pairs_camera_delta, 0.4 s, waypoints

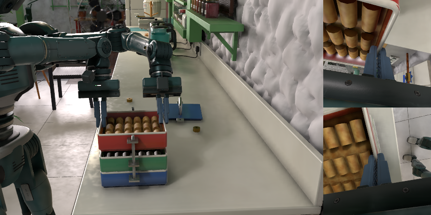R -170 44 990, 3 99 11, -100 4 -7, 4. L 6 35 1001, 5 97 -24, 100 -4 7, 4. Base. Camera 534, 0 -94 -34

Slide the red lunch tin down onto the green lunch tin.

R: position x=-1 y=+3 z=-1 grip=-4 | L: position x=-1 y=+4 z=+0 rotation rx=-0.1 ry=-0.4 rz=-0.2 grip=-4 | base forward=+0 left=+0 turn_left=+0.0
